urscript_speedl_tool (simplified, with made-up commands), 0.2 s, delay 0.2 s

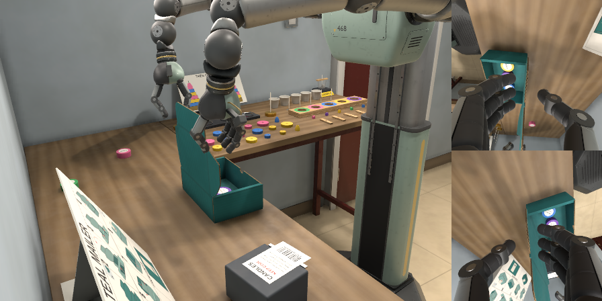R -172 325 1151, 8 95 -29, 98 -1 21, 33, tips 0 -26 144, 23 24 146, 0 24 146, -23 24 146. L -38 325 860, -12 95 28, -89 2 -46, 32, tips 0 25 144, 23 -25 146, 0 -24 146, -23 -24 146. Base. Camera 566, -2 37 93, 100 5 0

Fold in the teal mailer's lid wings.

right: speedl(in_tool([0.002, 0.001, 0.057, 0.00, 0.00, 0.00]), a=5)
right: rq_move(193)
right: set_thumb([0.000, 0.009, 0.000])
right: set_index([0.000, 0.000, 0.000])
right: set_middle([0.000, 0.000, 0.000])
right: set_ring([0.000, -0.005, 0.000])
left: speedl(in_tool([-0.004, -0.004, 0.059, 0.00, 0.00, 0.00]), a=5)
left: rq_move(196)
left: set_thumb([0.000, -0.016, 0.001])
left: set_index([0.000, 0.005, 0.000])
left: set_middle([0.000, 0.005, 0.000])
left: set_ring([0.000, 0.006, 0.000])
set_base([0.000, 0.000, 0.00])
